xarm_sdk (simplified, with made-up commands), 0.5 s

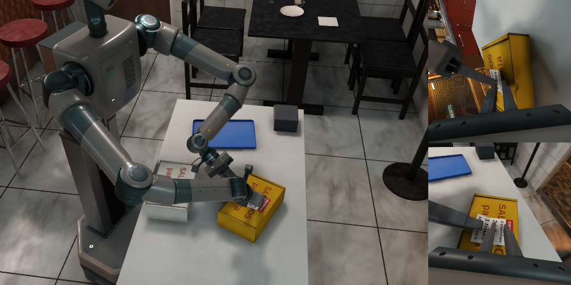R 713 12 97, 7 62 -78, 100 -8 3, 23. L 650 15 101, 81 -3 -58, -58 3 -81, 14. Base. Camera 1102 -1005 1371, -37 64 -67, 87 50 0
right.set_servo_cartesian([712.9, 11.9, 96.6, 177.9, -38.4, 86.9])
right.set_gripper_position(154)
left.set_servo_cartesian([649.5, 15.1, 100.7, -125.4, 0.3, -92.6])
left.set_gripper_position(94)
base.move(0.0, 0.0, 0.0)

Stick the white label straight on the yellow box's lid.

right.set_servo_cartesian([713.0, 11.9, 91.7, 177.7, -38.2, 87.0])
left.set_servo_cartesian([618.2, 25.4, 125.8, -127.9, 0.0, -92.7])
left.set_gripper_position(95)
base.move(0.1, 0.0, 0.0)
